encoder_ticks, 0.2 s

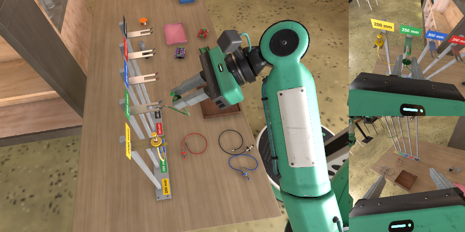R joints 83 31 -34 100 -80 84 -5, 573 -74 517, 21 83 -52, 97 -25 -1, 110. L joints 80 74 -42 119 -135 103 58, 554 527 471, 70 53 -49, 61 -80 0, 21. Torso joints 584. Camera 415 732 829, 30 -39 -87, -87 -49 -8
2988,2403,1658,3185,1143,3004,1988,110,2964,2889,1569,3397,507,3225,2704,21,584

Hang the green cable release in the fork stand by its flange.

2989,2403,1658,3186,1143,3004,1988,110,2967,2887,1570,3393,504,3224,2699,19,584
